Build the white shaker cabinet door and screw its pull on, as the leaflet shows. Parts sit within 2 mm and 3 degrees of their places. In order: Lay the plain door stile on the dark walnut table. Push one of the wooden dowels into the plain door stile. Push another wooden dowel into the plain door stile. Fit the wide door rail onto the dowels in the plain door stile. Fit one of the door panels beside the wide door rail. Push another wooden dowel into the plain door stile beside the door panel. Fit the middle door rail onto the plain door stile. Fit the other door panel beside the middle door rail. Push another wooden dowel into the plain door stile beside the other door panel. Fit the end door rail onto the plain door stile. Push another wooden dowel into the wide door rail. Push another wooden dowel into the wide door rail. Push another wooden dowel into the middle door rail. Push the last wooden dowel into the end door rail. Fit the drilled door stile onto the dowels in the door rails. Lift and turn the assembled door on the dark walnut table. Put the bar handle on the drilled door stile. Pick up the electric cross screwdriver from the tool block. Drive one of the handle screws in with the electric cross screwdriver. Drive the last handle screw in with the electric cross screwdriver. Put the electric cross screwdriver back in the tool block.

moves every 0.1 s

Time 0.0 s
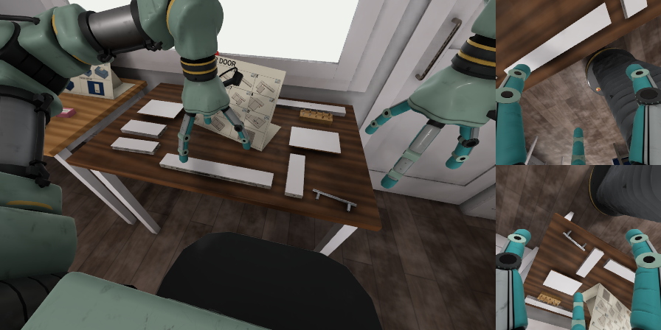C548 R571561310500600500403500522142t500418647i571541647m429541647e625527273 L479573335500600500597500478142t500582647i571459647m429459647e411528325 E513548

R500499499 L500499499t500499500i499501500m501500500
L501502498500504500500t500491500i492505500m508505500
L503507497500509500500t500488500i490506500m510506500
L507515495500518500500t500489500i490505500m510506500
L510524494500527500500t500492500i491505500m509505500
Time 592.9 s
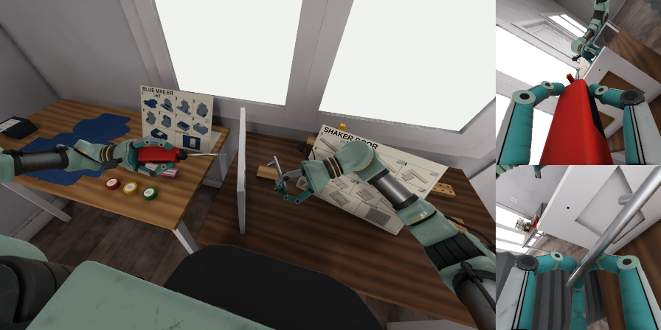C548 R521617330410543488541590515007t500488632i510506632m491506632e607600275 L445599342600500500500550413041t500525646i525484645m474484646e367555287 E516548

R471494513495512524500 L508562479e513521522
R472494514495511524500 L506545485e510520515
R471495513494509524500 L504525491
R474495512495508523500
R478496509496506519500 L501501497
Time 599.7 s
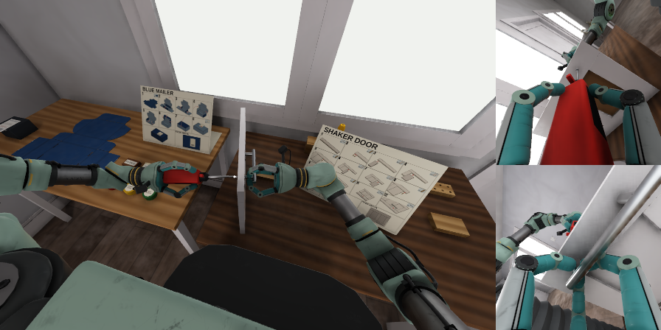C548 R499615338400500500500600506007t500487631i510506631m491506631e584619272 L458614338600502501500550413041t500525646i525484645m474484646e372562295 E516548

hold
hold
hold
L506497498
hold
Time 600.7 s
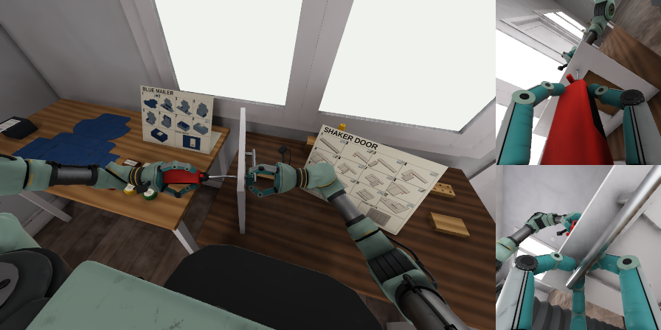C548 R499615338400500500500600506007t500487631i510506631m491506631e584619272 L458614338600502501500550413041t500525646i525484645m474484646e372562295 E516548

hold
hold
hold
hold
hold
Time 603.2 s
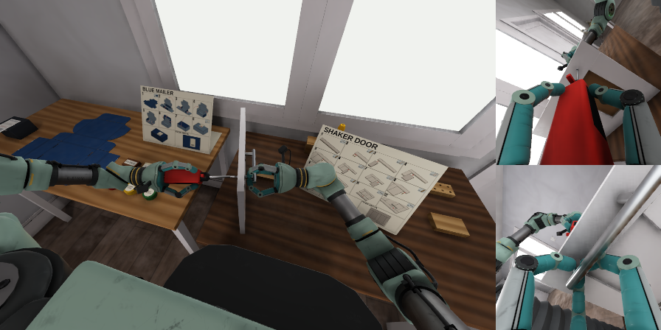C548 R499615338400500500500600506007t500488631i510506631m491506631e584619272 L459614338600502501500550413041t500525646i525484645m474484646e372562295 E516548

hold
hold
Li469509486
hold
hold
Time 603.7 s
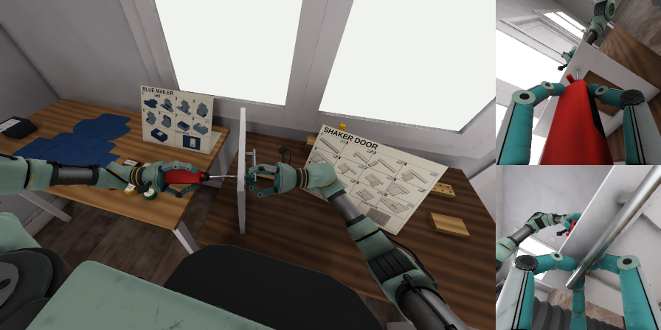C548 R499615338400500500500600506007t500488631i510506631m491506631e584619272 L459614338600502501500550413041t500525646i525484645m474484646e372562295 E516548

hold
hold
hold
Rt501512493m515490486
hold
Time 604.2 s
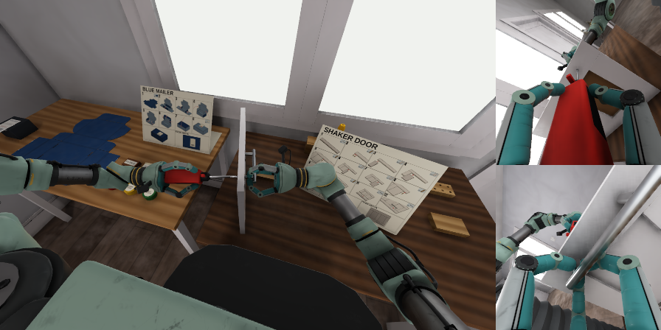C548 R499615338400500500500600506007t500488631i510506631m491506631e584619272 L459614338600502501500550413041t500525646i525484645m474484646e372562296 E516548

L506497497
hold
hold
hold
Rt501512492i482489483
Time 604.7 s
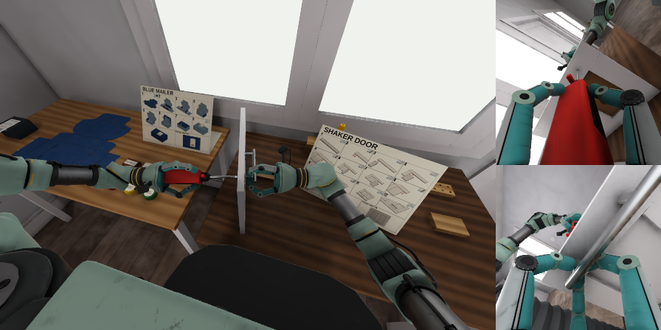C548 R499614338400500500500600506007t500487632i510505631m491505631e584619272 L459614337600502501500550413041t500525646i525484645m474484645e372562295 E516548

hold
Lm533508483
L506497498
R496498497500499501500
hold
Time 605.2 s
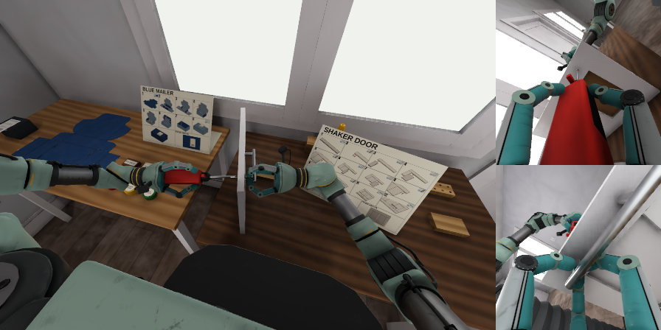C548 R499614338400500500500600506007t500487632i510505631m491505631e584619272 L459614337600502501500550413041t500525646i525484645m474484645e372562295 E516548

Rt501512492i482489484
hold
hold
hold
hold
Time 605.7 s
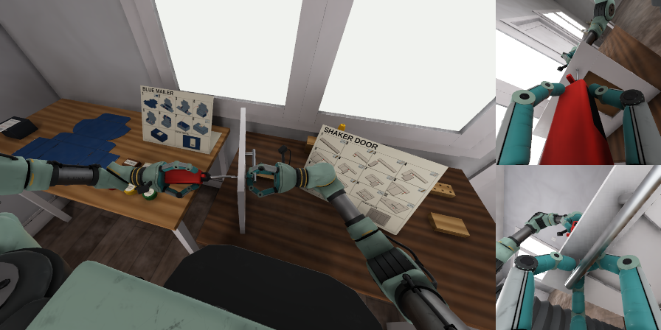C548 R499614338400500500500600506007t500487632i510505631m491505631e584619272 L459614337600502501500550413041t500525646i525484645m474484645e372562295 E516548

hold
hold
hold
hold
hold
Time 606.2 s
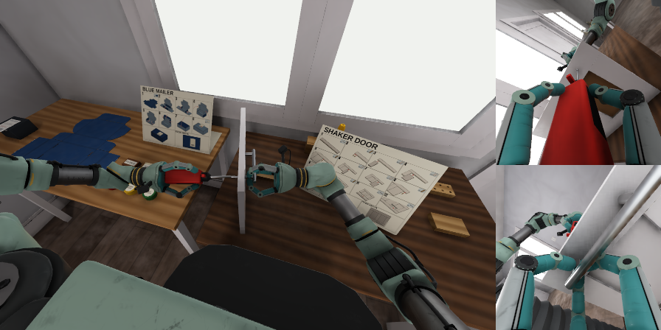C548 R499614338400500500500600506007t500487632i510505631m491505631e584619272 L459614337600502501500550413041t500525646i525484645m474484645e372562295 E516548

hold
hold
L506497498
hold
Lt499489496
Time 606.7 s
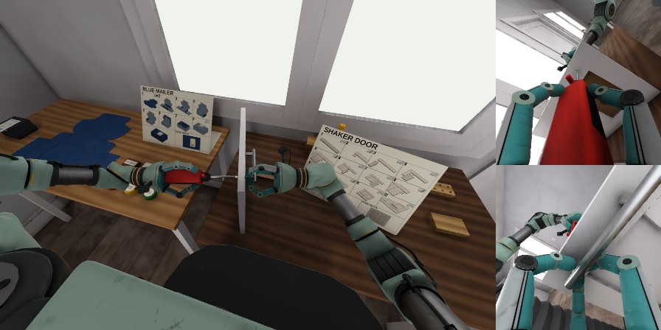C548 R499614338400500500500600506007t500487632i510505631m491505631e584619272 L459614337600502501500550413041t500525645i524482645m473484645e372562296 E516548

Lt499489496
Rt501513492i483490485 Lt499489496i470512485m535507484
hold
Lt499489496
Lt499489496
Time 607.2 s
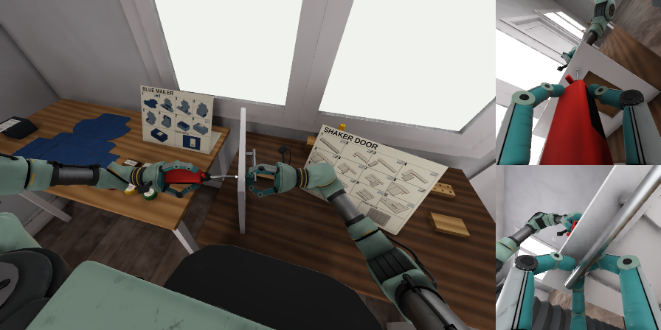C548 R499614338400500500500600506007t500487632i510505631m491505631e584619272 L459614337600502501500550413041t500524645i524482645m473484645e373562296 E516548

Lt499489496
Lt499489496i471513486
Lt499489496
Lt499489495
hold
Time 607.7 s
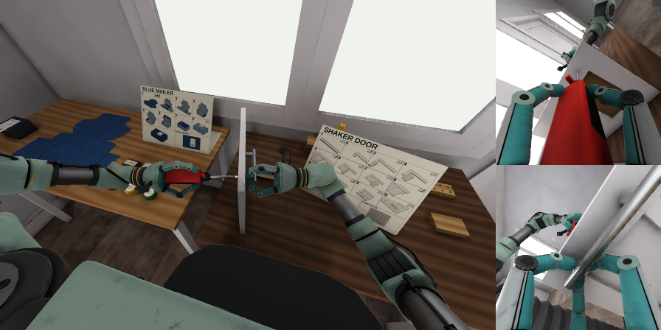C548 R499614338400500500500600506007t500487632i510505631m491505631e584619272 L459614337600502501500549413041t500524645i524482645m473484645e373562296 E516548

hold
hold
Lt499489496i471514485
hold
hold
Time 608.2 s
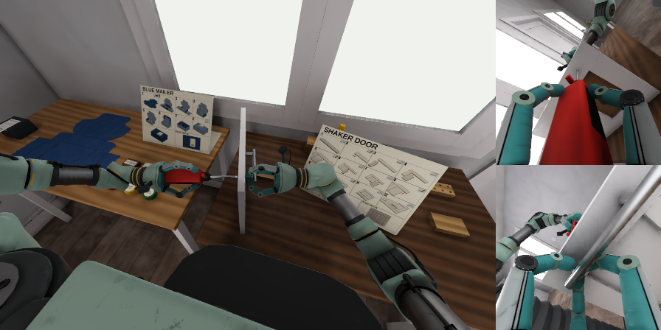C548 R499614338400500500500600506007t500487632i510505631m491505631e584619272 L459614337600502501500549413041t500524645i524482645m473484645e373562296 E516548

hold
R497498497 L503498497
R498498497 L501498497
R500498497500500499500 L498498497
R501498497 L496497497500500500500
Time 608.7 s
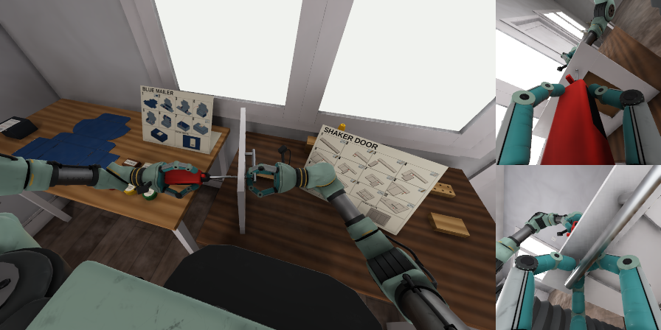C548 R499614338400500500500600506007t500487632i510505631m491505631e584619272 L459614337600502500500550413041t500525646i525483645m473484645e372562295 E516548

L495497497t499488495i470514485m535506484
R502498497t501513491i482489484 L493497497500500500500t499488495i470512485m535507483
L491498498t499488495i470511486
L488498499t499488495i470511486m534508483
L486498499t499488495
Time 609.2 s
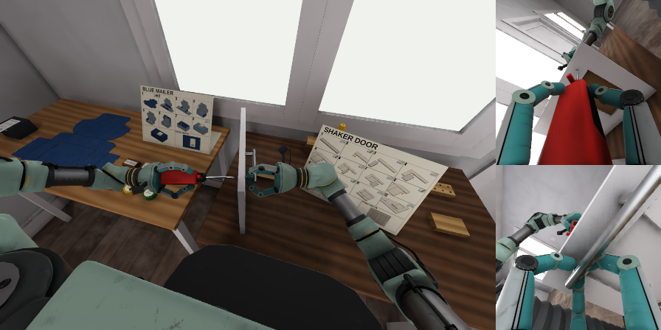C548 R499614338400501500501600506007t500487632i510505631m491505631e584619272 L456614337600501501500549413041t500525646i526484646m474483645e372562294 E516548

L486498498t499488495m534509483
L490497498t499488495i469511485
Lt499488495
L499497498t499488495i469510485
Lt499488495m533509483
Lt499488495m533509484
Lt499488495
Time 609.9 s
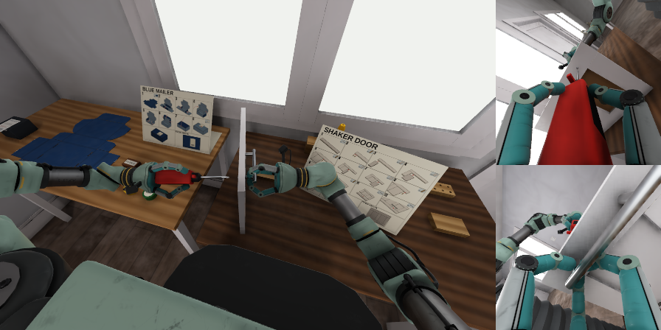C548 R499614338400501500501600506007t500487632i510505631m491505631e584619272 L452614337600501500500549413041t500525646i526484646m475483645e371562292 E516548

Rt500507496i490494493m508495494 L497498498t499488495
Rt500500501i499500500m501500500 L492497499500500501500t499488495
Rt500498500i501501500m499501500 L485490500500501505500t499488495
Rt500497500i502501500m498502500 L480478500501502511500t499488495
Rt500496499i503501499m497502499 L477463500501503519500t499488495
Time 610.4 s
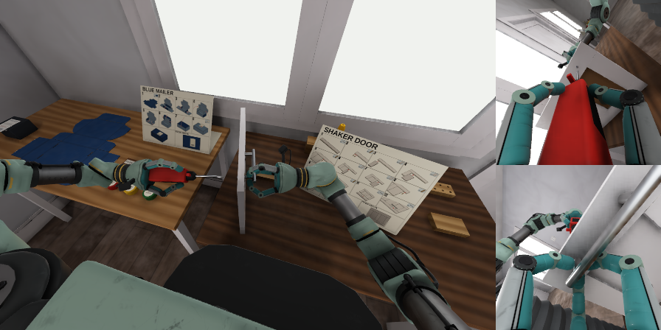C548 R499614338400501499501600506012t500485632i512507632m489507632e585619272 L447611337600507499495549413041t500525646i526484646m475483645e369560290 E516548

Rt500492500i507504500m492504500 L477450500502504526500t499488495i468510485
Rt500486500i515509500m486508501 L477441501502505531500t499488495
Ri512507500 L477437502502506534500t499488495
Rt500493500i508505500 L477437503501506536500t499488495i468509485
Rm496502500 L477437503501506536500
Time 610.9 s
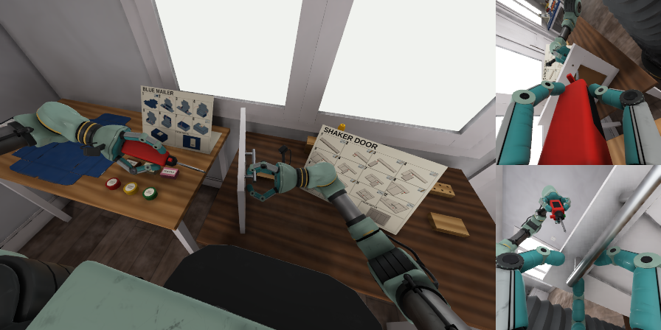C548 R499614338400501500501600506042t500470632i526515632m476514633e585619273 L438590338588547492468544416041t500525646i526484646m474483645e363554276 E516548

L477438503500506536500t499489495m532510484
L478439503500507534500t499489495
R504499498 L481444502499507531500t499489495
R510501497501500501500 L485453501499506525500t499489495
R521501497 L491466499499504517500t499489496
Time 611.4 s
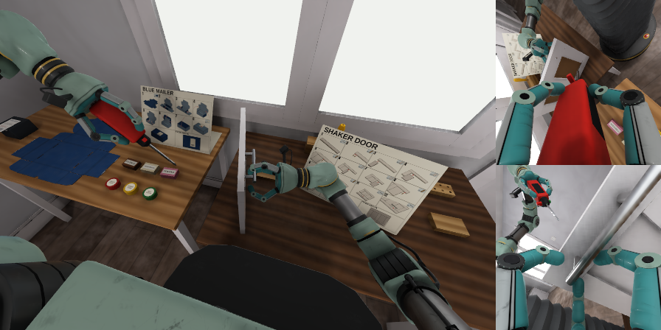C548 R501615338400500500500600506044t500470632i526515632m474515632e585619272 L429570339560579486447526419041t500525645i526484646m474483645e366548285 E516548

R534499497 L496479498499503510500t499489496
R546489493501501496500 Lt499489496
R555473485501502488500e548481487 L501495498499501502500t499489496
R561458476502502481500 Lt499489496
R563449470503503475500 Lt499489496
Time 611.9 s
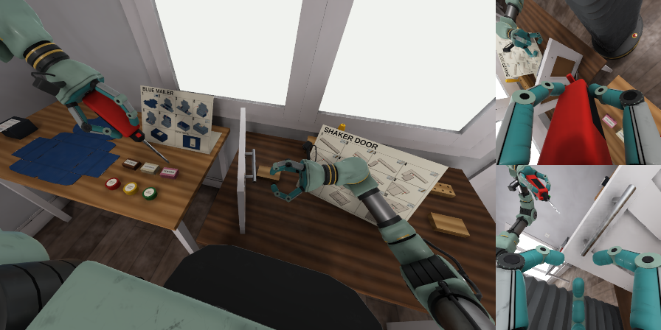C548 R519607333401512502512599508044t500470632i526515632m474515632e599614268 L428567339555582484444522420041t500525646i526484646m474483645e368545289 E516548

R564445467503503473500 Lt499489496
R563443467503503472500 Lt499489496
R563443467503503472500 Lt499489495
R563443467504503472500 Lt499489495
R563443466504503472500 Lt499489495
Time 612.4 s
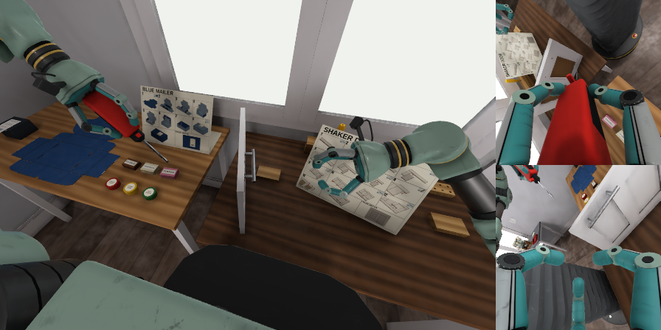C548 R544587322413548508549587511044t500470632i526515632m474515632e624590262 L427567339555582484444522420041t500525645i526484646m474483645e368545289 E516548

R563443466504503471500 L501498498t499489496
R562444466503503472500 Lt499489496
R561445467503503472500 Lt499489496
R555451470503503475500 Lt499489495
R545459475503503480500 Lt499489495
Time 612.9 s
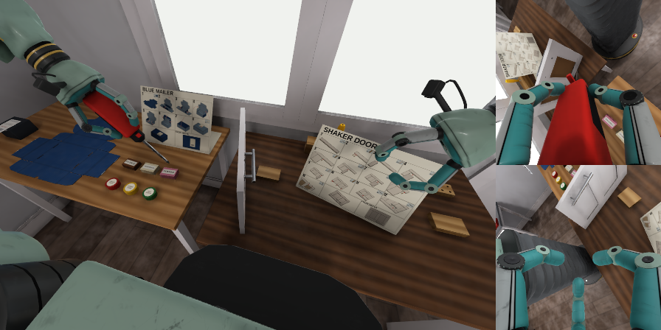C548 R568567310437576514577562512044t500470632i526515632m474515632e638562253 L427567339555582484444522420041t500525646i526484646m474483645e368545289 E516548

R531471482502502486500 Lt499489495
R517483489 Lt499489495
R508492495500500496500 Lt499489496
Lt499489496
Lt499489496
